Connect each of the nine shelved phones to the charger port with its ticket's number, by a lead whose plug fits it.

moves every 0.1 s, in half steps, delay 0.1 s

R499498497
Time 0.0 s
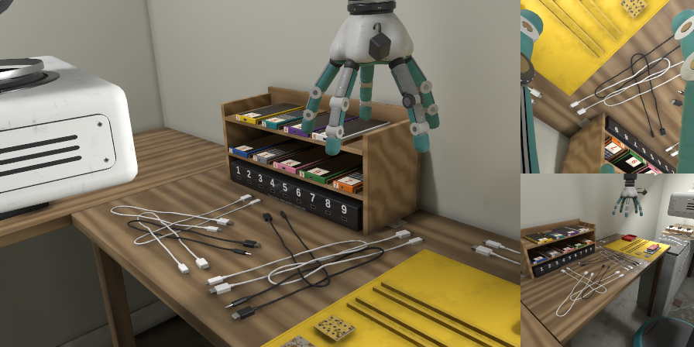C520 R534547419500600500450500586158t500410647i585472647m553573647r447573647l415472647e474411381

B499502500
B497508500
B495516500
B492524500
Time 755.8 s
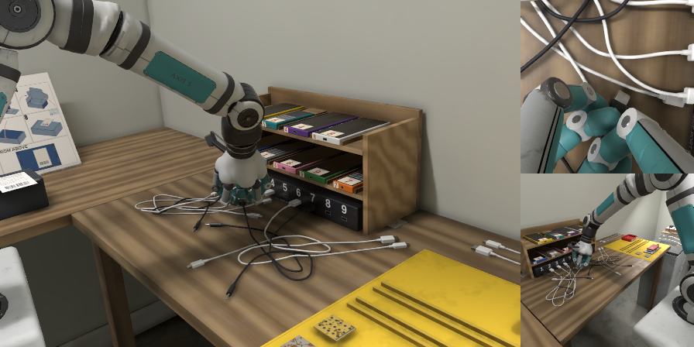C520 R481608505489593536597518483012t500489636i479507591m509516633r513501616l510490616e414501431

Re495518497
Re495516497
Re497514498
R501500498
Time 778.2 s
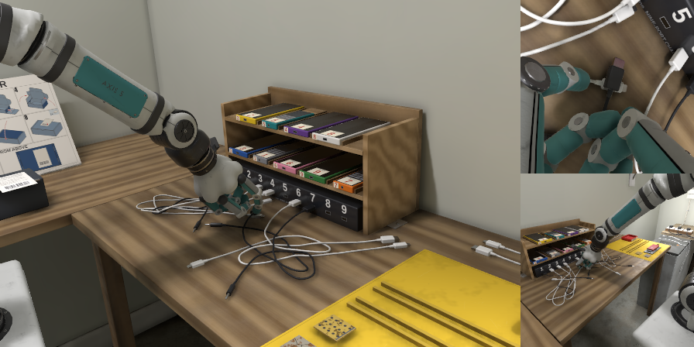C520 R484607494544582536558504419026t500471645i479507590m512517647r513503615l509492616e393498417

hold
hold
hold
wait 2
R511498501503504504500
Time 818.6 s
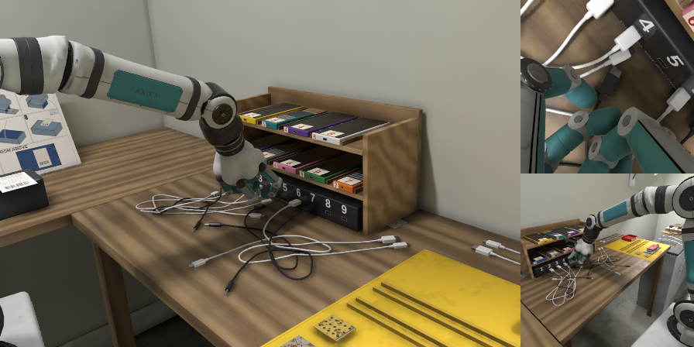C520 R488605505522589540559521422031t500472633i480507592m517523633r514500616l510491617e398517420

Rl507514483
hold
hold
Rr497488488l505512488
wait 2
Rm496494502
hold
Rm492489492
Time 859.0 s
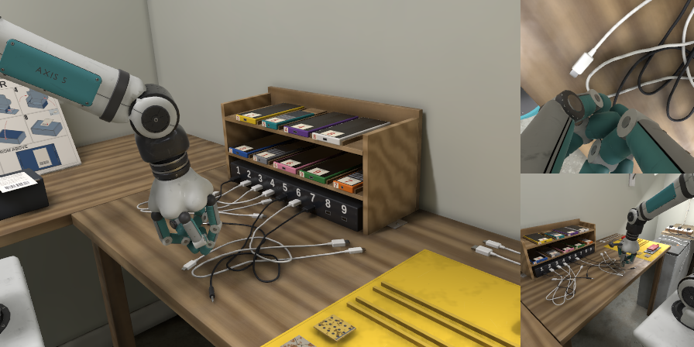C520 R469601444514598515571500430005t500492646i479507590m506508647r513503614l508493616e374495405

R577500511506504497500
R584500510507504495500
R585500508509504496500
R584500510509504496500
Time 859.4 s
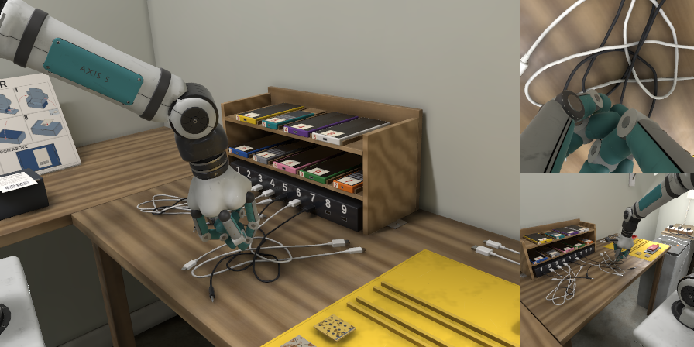C520 R487601447516597519569503428005t500492646i479507590m506508647r513503614l508493616e389495409

R585500511508504493500
R585498511508504493500
R584498510508504493500
R584500510508504493500
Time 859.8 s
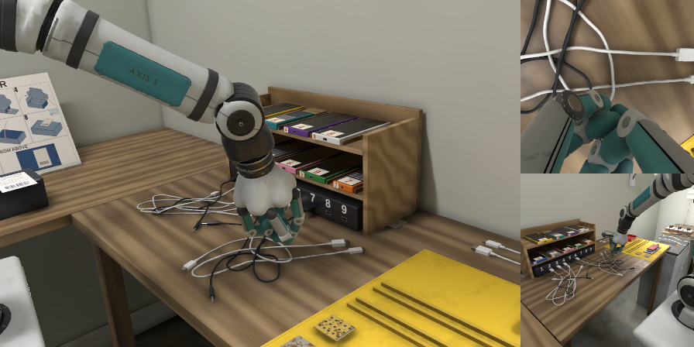C520 R506601450521595525567505426005t500492646i479507590m506508647r513503614l508493616e404498413

R579500510507504495500
R565498506507502495500
R545498505505502496500
R522498501
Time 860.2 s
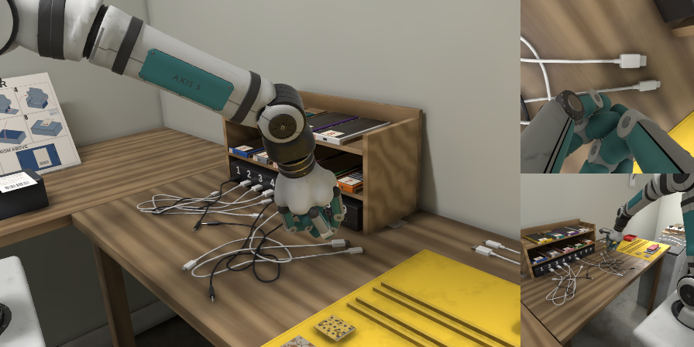C520 R520602452523593529566506425005t500492646i479507590m506508647r513503614l508493616e413501414

R504498500
R498498499501500498500
hold
hold
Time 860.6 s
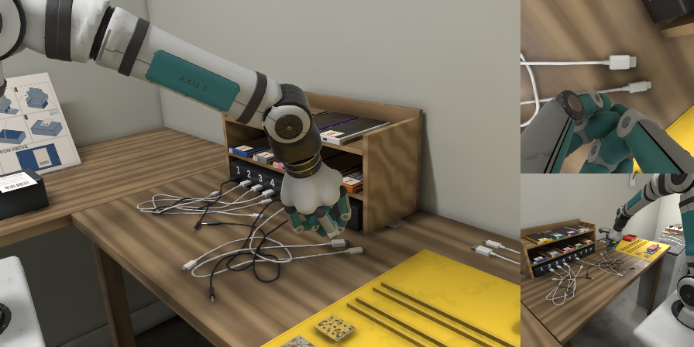C520 R521602452524593529565506425005t500492646i479507590m506508647r513503614l508493616e415502414

R502500501500492500500
R506504506499484502500
R510508508497476501500
R513510510496470500500
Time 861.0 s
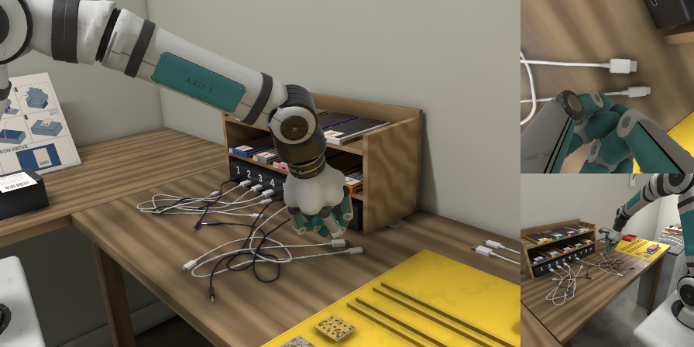C520 R523603454521593530573506432005t500492646i479507590m506508647r513503614l508493616e419504415

R513510510495468502500
R512512511496468503500
R512512511497468501500
R513510510496468500500
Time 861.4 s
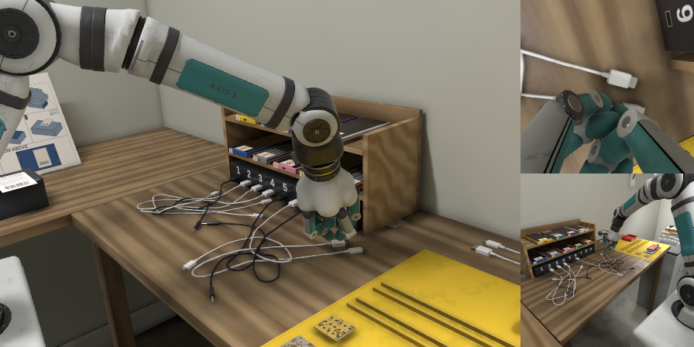C520 R526606456512594531588505452005t500492646i479507590m506508647r513503614l508493616e426508417

R510512508496476500500
R504514505498486499500
R502514501
R499512502500498500500
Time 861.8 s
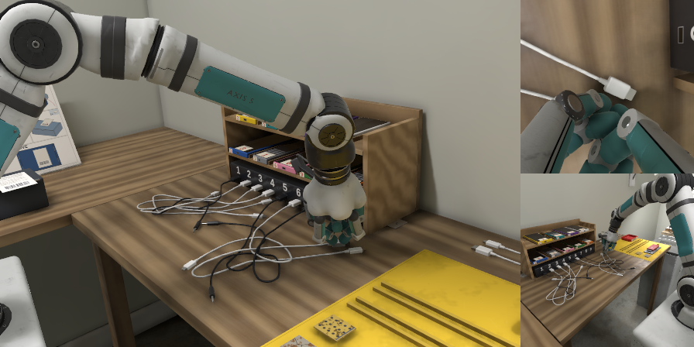C520 R527609458508595530593504464005t500492646i479507590m506508647r513503614l508493616e430510418

R497508510500496500500
R496502519500494500500
R496500528500488500500
R492500535500484500500
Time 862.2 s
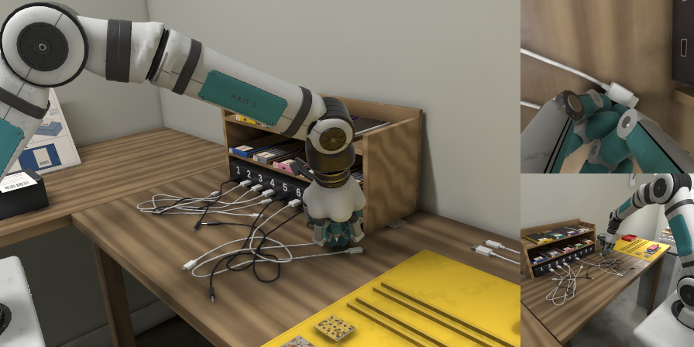C520 R527610461507595531594504467005t500492646i479507590m506508647r513503614l508493616e431511419

R486500538500484500500
R483496539501486498500
R482496536503486499500
R483496530502488501500
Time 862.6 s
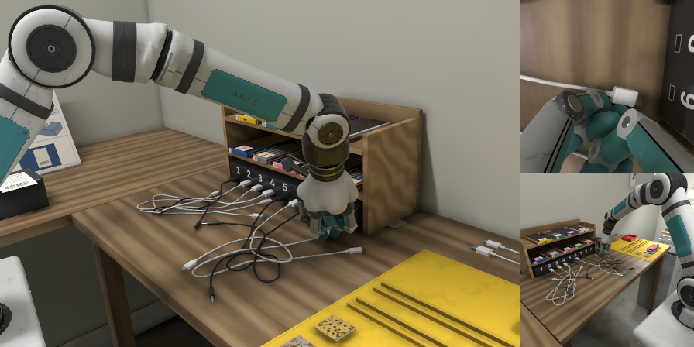C520 R524611469504595531598503479005t500492646i479507590m506508647r513503614l508493616e431512422

R490492517500492500500
R495486504
R500480496
R502478492
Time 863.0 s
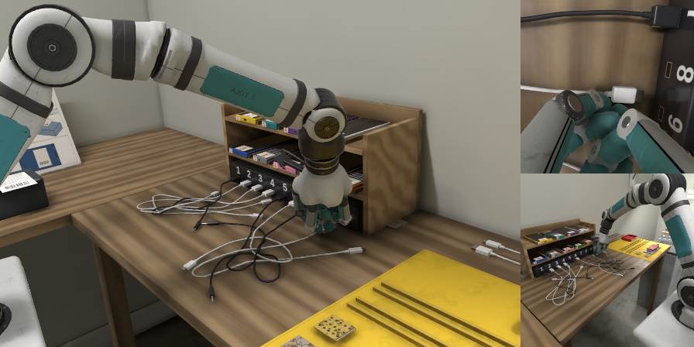C520 R522608473502595532599503484005t500492646i479507590m506508647r513503614l508493616e430512423

R501486494
hold
hold
R505498487
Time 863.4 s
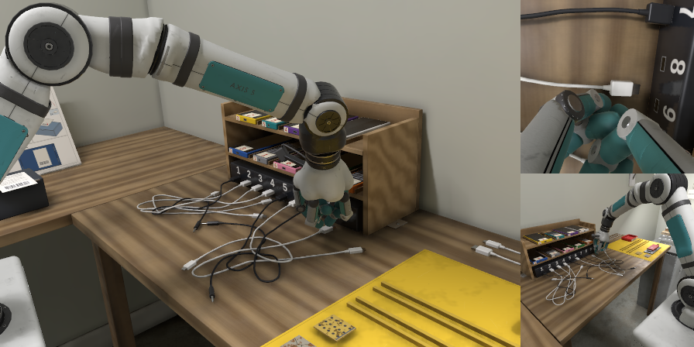C520 R522606472502595532599504483005t500492646i479507590m506508647r513503614l508493616e430512423

R513498473500502500500
R521500459500504500500
R525502447500506500500
R527500444500506500500
